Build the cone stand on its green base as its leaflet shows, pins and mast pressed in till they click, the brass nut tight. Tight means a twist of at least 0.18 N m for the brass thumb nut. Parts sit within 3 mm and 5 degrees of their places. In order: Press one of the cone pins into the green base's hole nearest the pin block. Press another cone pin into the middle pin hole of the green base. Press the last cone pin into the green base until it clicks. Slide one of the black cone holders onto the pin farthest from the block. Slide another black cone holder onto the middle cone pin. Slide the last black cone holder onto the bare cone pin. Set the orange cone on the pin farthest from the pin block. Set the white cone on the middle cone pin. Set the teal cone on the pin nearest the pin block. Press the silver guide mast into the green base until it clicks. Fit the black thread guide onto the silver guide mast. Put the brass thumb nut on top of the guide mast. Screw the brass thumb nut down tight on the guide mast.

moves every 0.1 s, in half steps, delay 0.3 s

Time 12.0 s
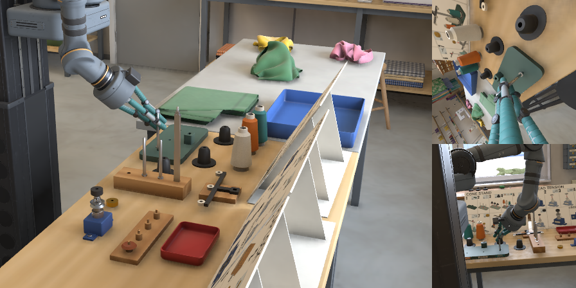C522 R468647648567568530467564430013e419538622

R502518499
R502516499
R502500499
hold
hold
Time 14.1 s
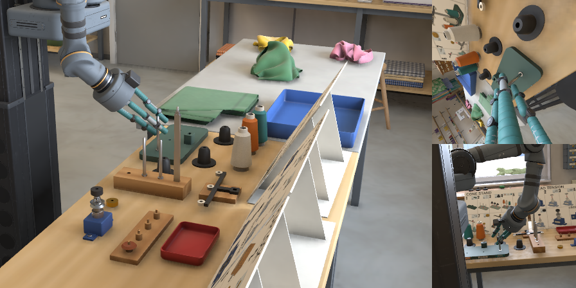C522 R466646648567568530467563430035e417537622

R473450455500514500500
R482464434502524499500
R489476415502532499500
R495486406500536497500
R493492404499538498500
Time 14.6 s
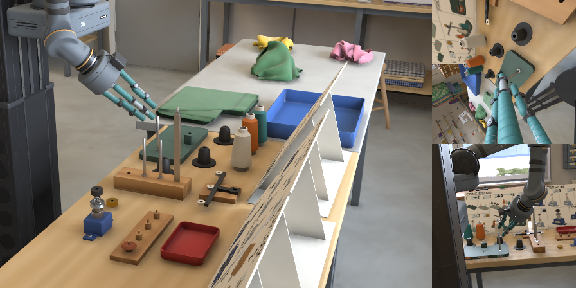C522 R459634637569569523459563434035e408524624

R493496404500538500500
R493498404500538500500
R493500410500536500500
R492500421499532498500
R494500443497524500500
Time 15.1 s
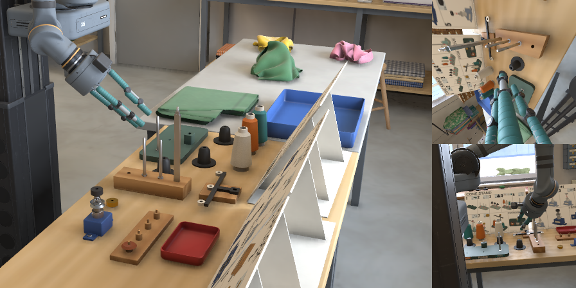C522 R457631612573568499440564451035e404523624

R498500463498516501500
R499500483
R501500494
hold
hold
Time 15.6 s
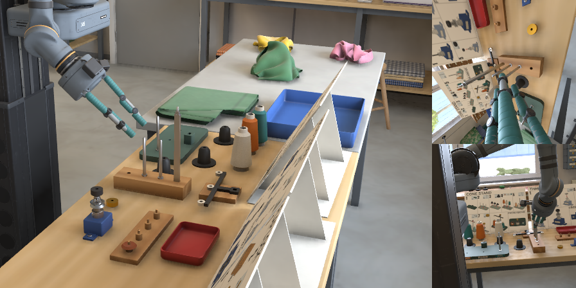C522 R456631599572568485432564463035e404524624

hold
R504510502
R508520501
R520536499e516532484
R530546496e526540484
R532546494498502501500e529544489
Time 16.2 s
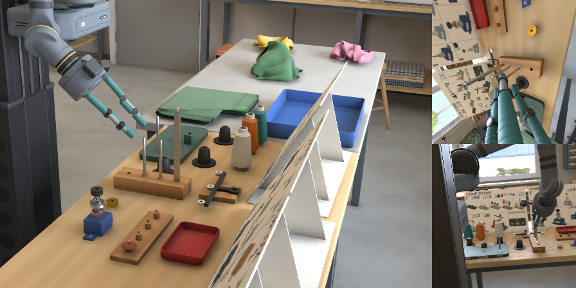C522 R456633599572568485432564463035e405526623

R526536497e524534488
R516524497e516522494
R510516497
hold
hold
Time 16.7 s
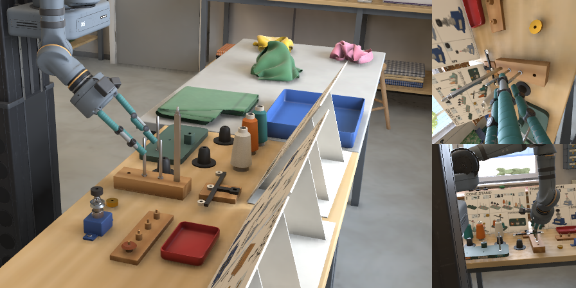C522 R463643598572568485432563463035e410535620

hold
R500500500500500500465
hold
R500500500
hold
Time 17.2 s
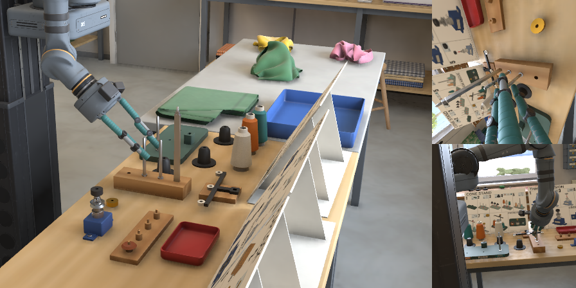C522 R464644597571568484432563463035e411536620

hold
hold
hold
hold
hold
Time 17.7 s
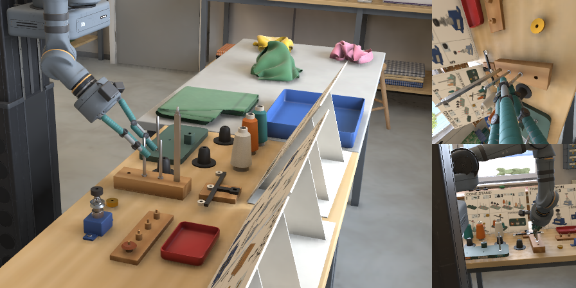C522 R464645597571568484432563463014e411536620

hold
R500488500
R501474502
R502460506499498498500
R506454513499494498500
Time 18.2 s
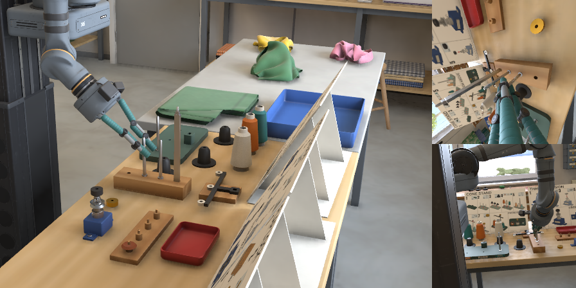C522 R464644597571568484432563463013e411535620

R512460534502486499500
R521470560502478499500
R528476584500470500500
R532482598500466500500
R534486604500462500500
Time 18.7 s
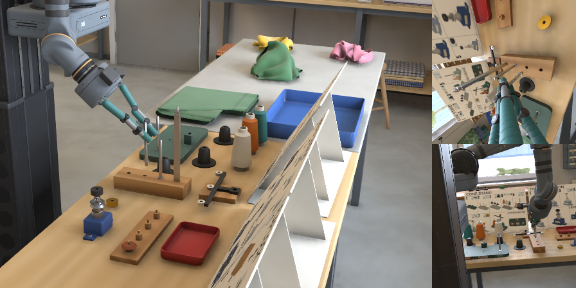C522 R466634603572568489434563458013e413526624

R532488604502462499500
R529492604503462500500
R522498601503462500500
R515508599500462500500
R507518596500462500500
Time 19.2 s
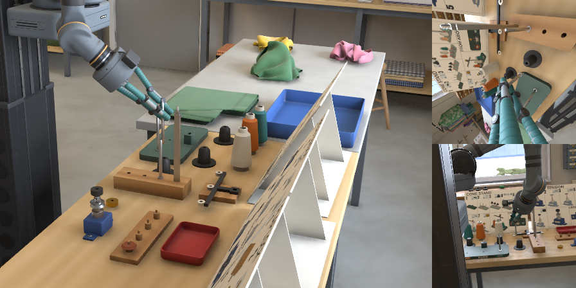C522 R474630629572568512450563440013e421521629

R498528595500462500500
R490536591500464500500
R482542582501466502500
R480544573501470502500e528544484
R484534552501478502500e523532486
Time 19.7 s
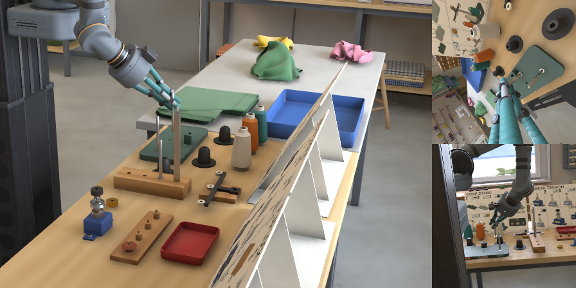C522 R477633652565568534472563427013e429524630

R487522531500486500500e511524494
R493510514
hold
hold
hold
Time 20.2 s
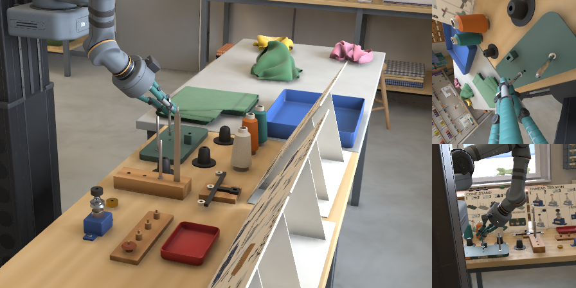C522 R473643669555568549490563423012e434534628

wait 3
R502502499
R502506496
R503508495
R502508496
R500510500
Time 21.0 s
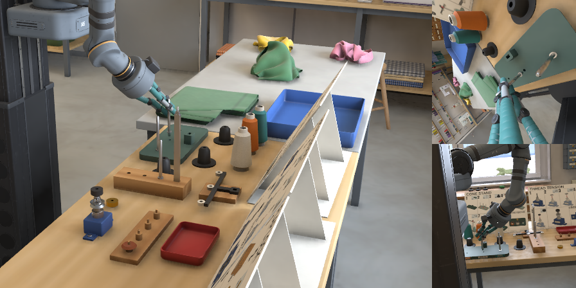C522 R473643669555568548490563423012e434534628

R500510500
R500510500
R500510500
R500512500
R500512500
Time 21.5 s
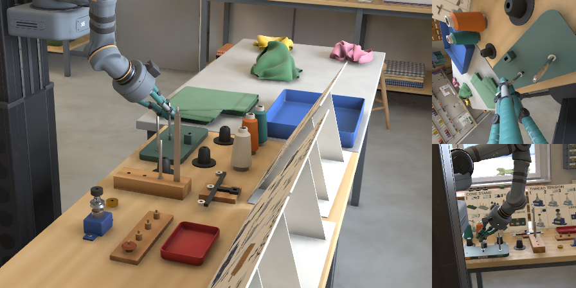C522 R473646669555568549490563423012e435537627

R502514499
R502516499
R502516499
R503516500
R502500499
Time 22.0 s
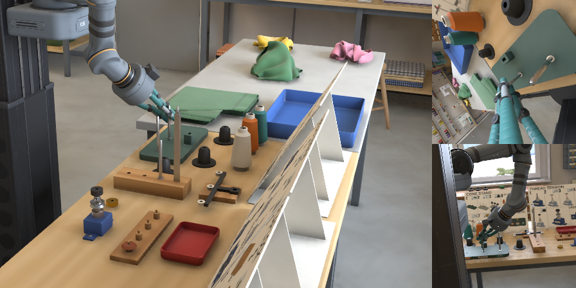C522 R473648669555568549490563423012e435540626

hold
hold
hold
hold
hold
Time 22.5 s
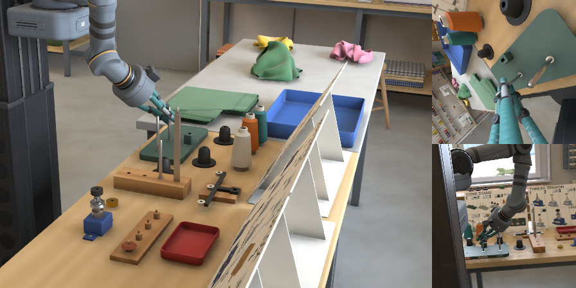C522 R473649669554568549490563423012e435540627

R500502500500500500522
hold
hold
hold
hold
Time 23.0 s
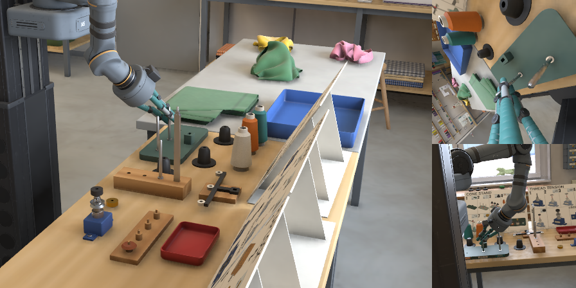C522 R473649669555568549490563423016e435540626

hold
hold
hold
R495488494
R488472489
R478456479
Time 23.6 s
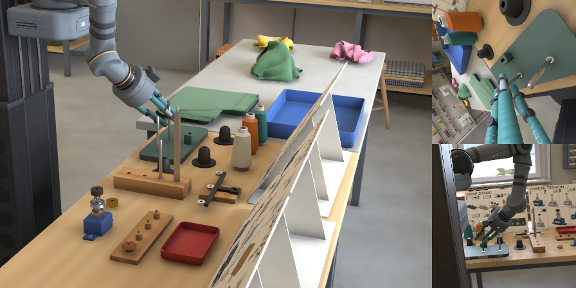C522 R473649669555568549490563423035e435540626

R473444471
R476442455500508500500
R483444442500516500500
R492450418502526499500
R499458402502534499500
